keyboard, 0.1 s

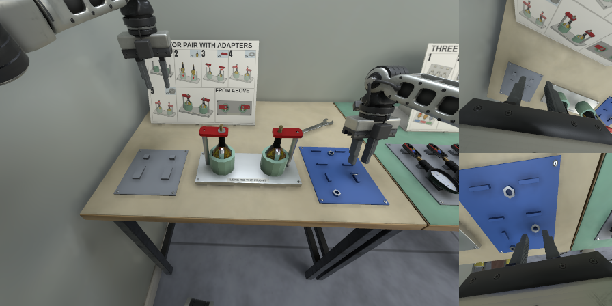R 367 364 352, 3 95 -30, 100 0 8, 28. L -202 210 499, 0 100 0, 99 0 14, 39. Base. Head 8 44. Camera 422, 0 70 72, 100 0 0

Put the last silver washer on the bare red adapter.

R> f10 s3
